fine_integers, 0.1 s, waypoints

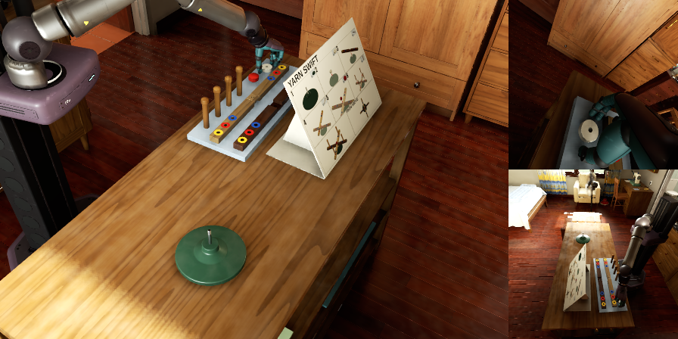R 547 540 34, 0 0 -100, 45 89 0, 54, tips 15 12 124, 24 81 125, 6 82 125, -10 40 66, -22 39 60. Camera 929 -912 979, -20 69 -69, 96 29 2
54686,54046,3352,7249,30546,31,5399,1510,1232,12436,2351,8110,12542,621,8152,12515,-1003,4015,6581,-2151,3913,5955

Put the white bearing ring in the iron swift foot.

54590,54033,3518,7472,30532,42,5433,1525,1187,12436,2371,8125,12542,648,8152,12504,-1013,4033,6491,-2081,3933,5963
